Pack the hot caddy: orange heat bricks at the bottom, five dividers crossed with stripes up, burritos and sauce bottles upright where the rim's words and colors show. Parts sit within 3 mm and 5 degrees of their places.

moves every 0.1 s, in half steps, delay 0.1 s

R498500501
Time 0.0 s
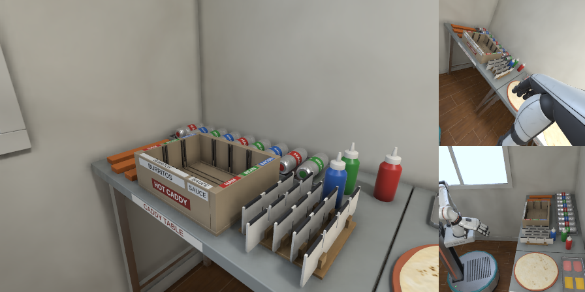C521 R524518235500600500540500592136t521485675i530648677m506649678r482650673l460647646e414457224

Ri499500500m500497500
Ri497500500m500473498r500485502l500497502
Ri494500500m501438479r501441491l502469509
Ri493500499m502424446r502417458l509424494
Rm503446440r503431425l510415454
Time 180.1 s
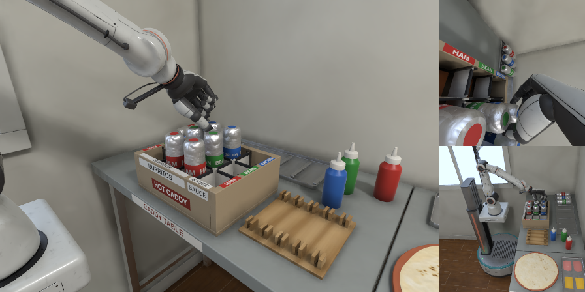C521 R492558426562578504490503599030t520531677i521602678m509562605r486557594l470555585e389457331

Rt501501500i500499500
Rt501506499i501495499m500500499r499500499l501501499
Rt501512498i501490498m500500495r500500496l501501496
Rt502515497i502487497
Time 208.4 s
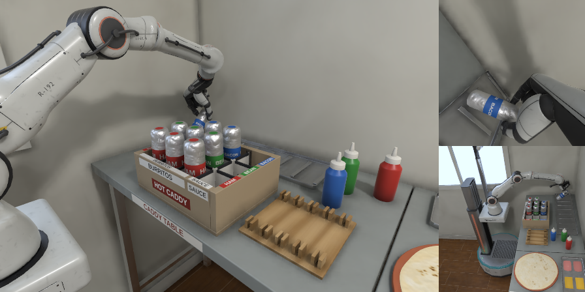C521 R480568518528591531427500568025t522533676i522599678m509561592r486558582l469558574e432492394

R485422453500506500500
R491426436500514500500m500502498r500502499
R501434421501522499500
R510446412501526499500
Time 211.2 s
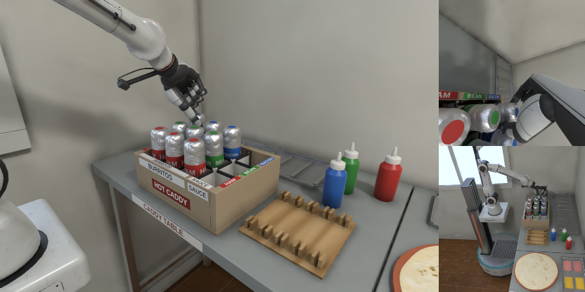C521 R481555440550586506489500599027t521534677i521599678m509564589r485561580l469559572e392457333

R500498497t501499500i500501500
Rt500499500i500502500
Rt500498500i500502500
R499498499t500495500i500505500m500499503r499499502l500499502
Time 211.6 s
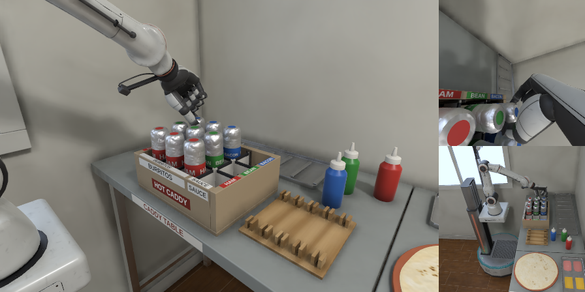C521 R481557439550586506489500599030t522531677i521601678m509564589r486561580l469559572e392457334

Rm500499508r499500505
Rt499497500m500499508r499498505l501497507
R500486497m500500509r500498509l501499504
R500460492500502503500m499499508l501498507
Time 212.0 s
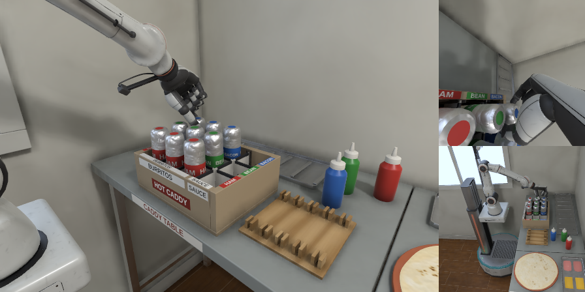C521 R481557439550586506489500599036t522527677i521606678m509563596r486560584l469558576e392457334

R502436482500502511500m499499507r500499507l501499506
R505428462497504523500m500499504r500500503l501498504
R508440445495506532500r500499502l500500502
R510466438495508538500l500500501
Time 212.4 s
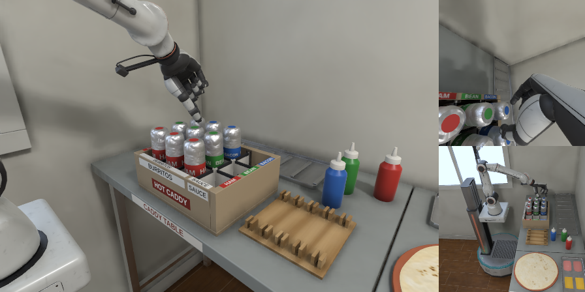C521 R480546435543590505490499600036t521526677i521606678m509562605r486558593l470555583e389457331

R510488438495508541500r500500501
R508504436495506541500
R508512439497506537500
R506516449497506531500
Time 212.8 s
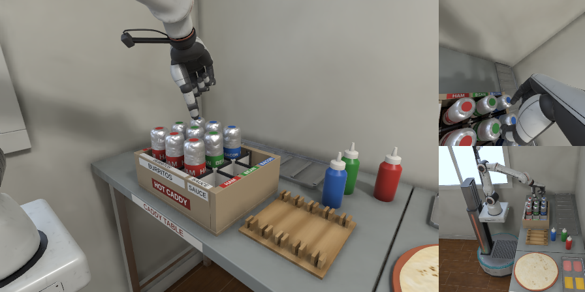C521 R481542422517599502495499600036t521526677i521606678m509562605r486557594l469555584e391457334

R505512465497504523500
hold
hold
hold
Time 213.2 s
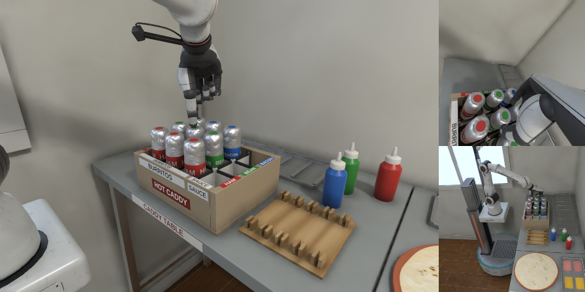C521 R481544414500600501498499600036t521526677i521606678m509562605r486557594l469555584e396457336

hold
hold
hold
R500502497
hold
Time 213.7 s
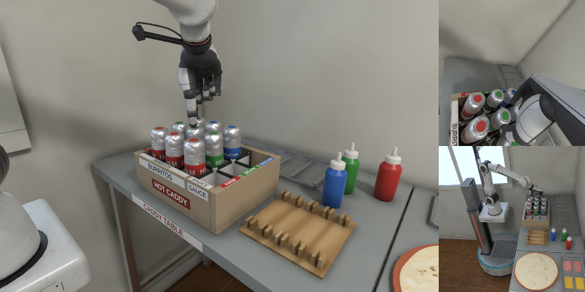C521 R481544414500600500498500600036t521526677i521606678m509562605r486557594l469555584e396457336

hold
R500500500
hold
R500502500
R499520499
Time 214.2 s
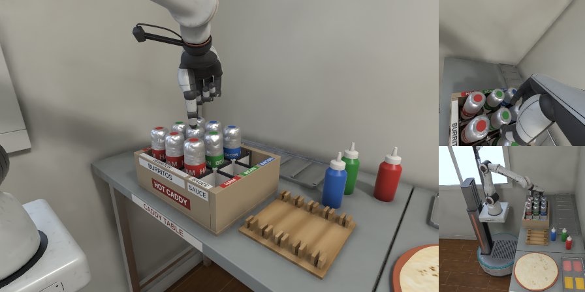C521 R481545414500600500498500600036t521526677i521606678m509562605r486557594l469555584e396457337

R499542499
R499552499
R500550500t500503500i500498500
R499534499500500500500t500506500i500496500
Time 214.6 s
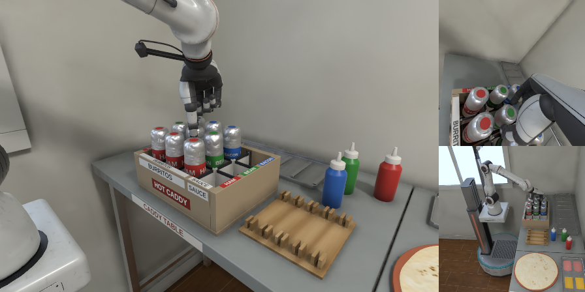C521 R481554414500600500498500600036t521526677i521606678m509562605r486557594l469555584e398457338

R499512499i500496500
R499500499t500505500i500496500
Rt500499500i500496500
Ri500496500
Rt500504499r500500499
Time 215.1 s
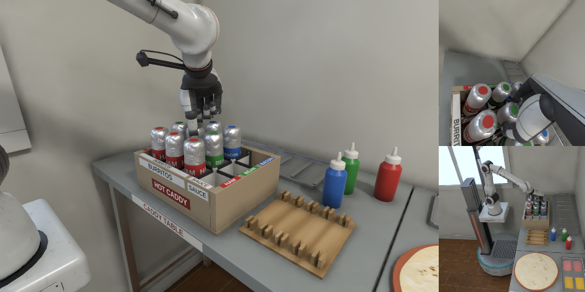C521 R481557415500600500498500600029t521531677i522602678m509561605r486557594l469555584e400457338

Rt501511498i501493498m500500496r500500496l501501497
Rt501516497i501488497l501501496
Rt501514498m500500495r500500496
R500494500i501488498m500500495r500500496l501501496
